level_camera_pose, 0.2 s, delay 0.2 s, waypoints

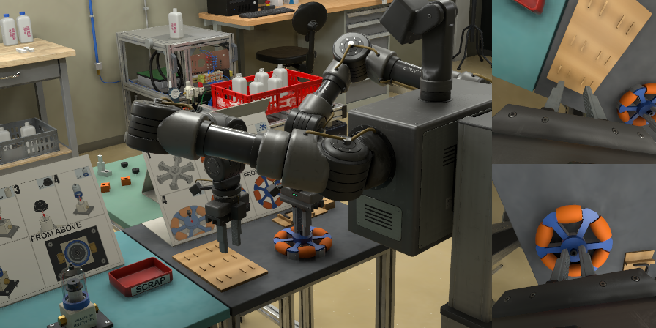R 108 807 1686, 0 100 0, -67 0 74, 19. L -76 766 1538, 0 100 0, 63 0 77, 37. Base. Camera 1697, -2 34 94, 100 5 0
R527702671500600500433500574019 L481691635500600500563500577037 B500500500

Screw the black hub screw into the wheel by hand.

R527702671500600500401500488019 L481692635500600500564500577037
